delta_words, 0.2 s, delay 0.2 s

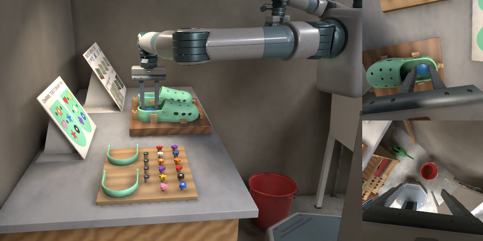R 461 253 1713, 0 100 0, 80 0 60, 128. L -122 419 1300, 0 100 0, -100 0 -8, 40. Base. Camera 501, 0 34 94, 100 0 0

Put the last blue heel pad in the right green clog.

R right 0 L down 3 tipaway 0 close 10 B500500500
